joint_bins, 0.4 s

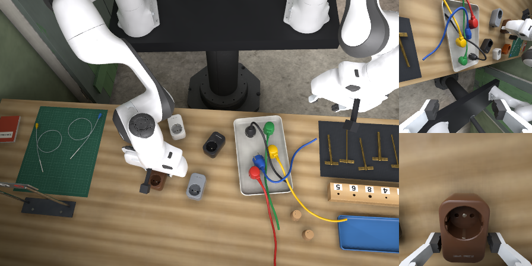R joints -10 48 29 91 -37 43 49, 754 -189 30, 14 -3 -99, -23 -97 0, 64. L joints 6 6 -11 117 40 66 -25, 620 306 245, 0 -58 -82, 0 -82 58, 76. Camera 1069 50 1083, -39 -10 -92, -4 100 -9

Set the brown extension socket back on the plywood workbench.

119 99 139 144 142 140 122 254 128 128 128 128 128 128 128 242
